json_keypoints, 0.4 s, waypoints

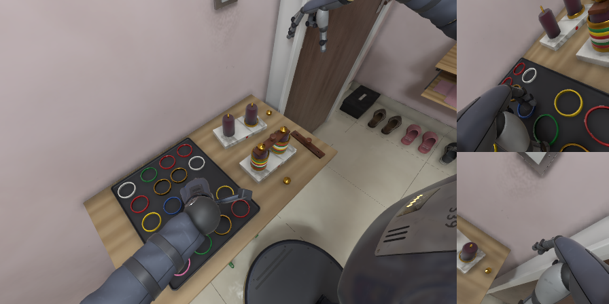R 540 -359 324, 0 0 -100, 100 0 0, 96, tips 15 -12 123, 24 105 124, 6 106 125, -10 40 66, -22 39 60. L 444 134 54, 1 -1 -100, -94 34 -1, 65, tips 15 -7 125, 23 -86 126, 7 -87 126, -10 -40 66, -22 -39 59. Base. Camera 209 222 645, 45 -35 -82, -65 -76 -3
{"right": {"points": [539.9, -359.3, 443.6, 481.9, -359.3, 323.6, 597.9, -359.3, 323.6], "thumb": [15.0, -12.3, 123.0], "index": [23.7, 105.4, 124.3], "middle": [6.1, 106.3, 125.3], "ring": [-10.2, 40.4, 65.9], "little": [-21.6, 39.0, 59.7]}, "left": {"points": [442.8, 135.8, 174.2, 404.3, 148.7, 53.6, 484.0, 119.7, 54.9], "thumb": [15.0, -6.7, 124.5], "index": [23.4, -86.1, 125.6], "middle": [6.6, -86.9, 125.5], "ring": [-10.1, -40.1, 65.8], "little": [-21.5, -38.7, 59.3]}, "base": [0.0, 0.0, 0.000]}

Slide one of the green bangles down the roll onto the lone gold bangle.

{"right": {"points": [540.1, -360.0, 443.2, 482.3, -360.0, 323.1, 598.3, -359.9, 323.3], "thumb": [14.9, -12.0, 123.1], "index": [23.8, 105.4, 124.3], "middle": [5.4, 106.3, 125.3], "ring": [-10.2, 40.4, 66.2], "little": [-21.1, 39.2, 59.5]}, "left": {"points": [441.7, 137.7, 138.0, 403.6, 151.6, 17.4, 483.2, 122.6, 18.6], "thumb": [15.1, -6.5, 124.5], "index": [23.3, -86.0, 125.7], "middle": [6.6, -86.8, 125.5], "ring": [-10.2, -40.0, 65.8], "little": [-20.8, -38.8, 58.5]}}
